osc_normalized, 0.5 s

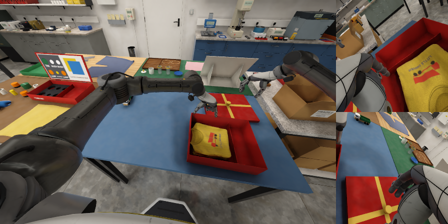R 748 -385 223, 0 0 -100, 62 79 0, 64, tips 12 11 134, 25 91 135, 6 91 135, -12 92 131. L 612 -140 142, 0 0 -100, 4 100 0, 74, tips 9 10 133, 16 -112 134, 6 -47 81, -11 -42 73. Base. Head 9 46. Camera 137 9 626, 69 10 -72, 15 -99 0

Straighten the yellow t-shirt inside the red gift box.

[0.000, 0.000, 0.000, 0.000, 0.000, 0.000, -0.24, 0.000, 0.000, 0.000, 0.000, 0.000, 0.000, 0.000, 0.000, 0.000, 0.000, 0.000, 0.000, 0.016, -0.005, -0.099, -0.009, -0.171, 0.001, 0.06, 0.018, -0.110, 0.004, 0.001, 0.122, 0.008, 0.000, 0.000, 0.000, 0.000, 0.000, 0.000, 0.000, 0.000, 0.000, 0.000, 0.000]
